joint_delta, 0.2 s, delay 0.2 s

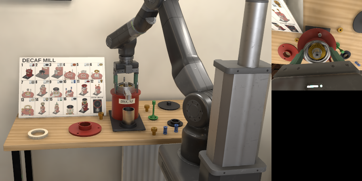R joints -27 43 75 0 62 18, 581 192 163, 0 0 -100, 17 -99 0, 86. Torso joints 491. Base. Camera -926 435 652, 93 -18 -32, -18 -98 3

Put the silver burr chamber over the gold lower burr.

R500500498502504499510 B500500500
